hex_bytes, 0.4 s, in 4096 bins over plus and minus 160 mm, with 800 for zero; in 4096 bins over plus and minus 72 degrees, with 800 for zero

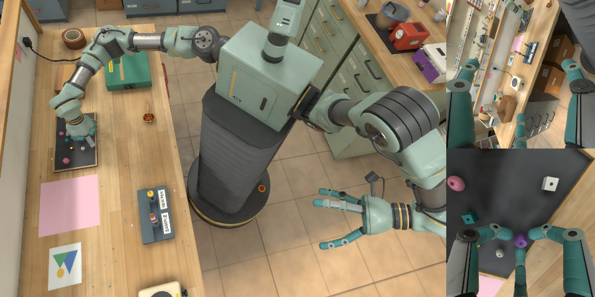R -439 1027 555, 0 100 0, 99 0 15, 29, tips 0 -23 133, 20 11 133, -20 11 133. L 322 654 177, -86 49 14, 37 41 83, 142, tips 0 82 147, 71 -41 147, -71 -41 147. Base. Camera 1037, 10 88 47, 99 -11 0

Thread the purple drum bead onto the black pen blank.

800800800800800800DE08008468017CC7E58018357E6801800800800800800800000800800800800800800800800800800800800
